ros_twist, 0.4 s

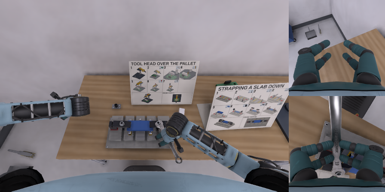R 294 -119 897, -1 3 -100, -39 92 3, 9, tips 19 -14 107, 19 12 108, -19 13 108, -19 -14 107. L 414 389 1029, 32 69 -65, 91 -42 0, 30, tips 18 23 131, 19 -23 131, -19 -23 131, -19 23 131. Base. Head 0 57. Camera 122 0 1588, 54 0 -84, 0 -100 0

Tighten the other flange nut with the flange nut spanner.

right_twist: {linear: {x: -0.013, y: 0.056, z: 0.001}, angular: {x: -0.01, y: 0.00, z: -0.63}}
right_gripper: {position: 0.000}
right_thumb: {thumb_x: 0.000, thumb_y: 0.000, thumb_z: 0.000}
right_index: {index_x: 0.000, index_y: 0.000, index_z: 0.000}
right_middle: {middle_x: 0.000, middle_y: 0.000, middle_z: 0.000}
right_ring: {ring_x: 0.000, ring_y: 0.000, ring_z: 0.000}
left_twist: {linear: {x: 0.000, y: 0.000, z: 0.000}, angular: {x: 0.00, y: 0.00, z: 0.00}}
left_gripper: {position: 0.030}
left_thumb: {thumb_x: 0.000, thumb_y: 0.000, thumb_z: 0.000}
left_index: {index_x: 0.000, index_y: 0.000, index_z: 0.000}
left_middle: {middle_x: 0.000, middle_y: 0.000, middle_z: 0.000}
left_ring: {ring_x: 0.000, ring_y: 0.000, ring_z: 0.000}
cmd_vel: {linear: {x: 0.000, y: 0.000}, angular: {z: 0.000}}
head: {pan: 0.00, tilt: 0.00}
